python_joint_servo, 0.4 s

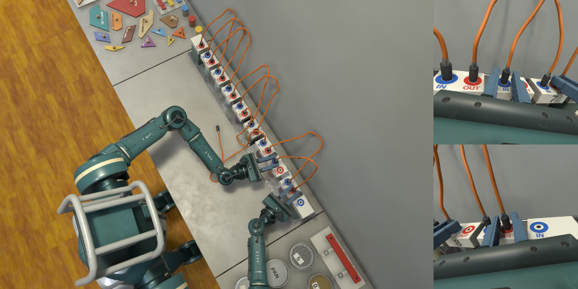R joints 67 42 -92 99 -32 -45 -70, 637 -131 153, 96 26 -4, 26 -96 -1, 23. L joints 80 17 -112 90 -22 -67 -62, 632 3 152, 98 -20 0, -20 -98 2, 23. Torso joints 326. Base. Camera 235 -139 1429, 17 23 -96, 88 -48 4
right.servo_j([1.163, 0.741, -1.609, 1.719, -0.567, -0.787, -1.229])
right.gripper.move(0.023)
left.servo_j([1.390, 0.305, -1.947, 1.566, -0.376, -1.172, -1.087])
left.gripper.move(0.023)
torso.move(0.326)
base.move(0.000, 0.000, 0.000)

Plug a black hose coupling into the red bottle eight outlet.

right.servo_j([1.161, 0.860, -1.629, 1.890, -0.532, -0.799, -1.276])
left.servo_j([1.443, 0.504, -2.024, 1.821, -0.464, -1.071, -1.053])
torso.move(0.328)
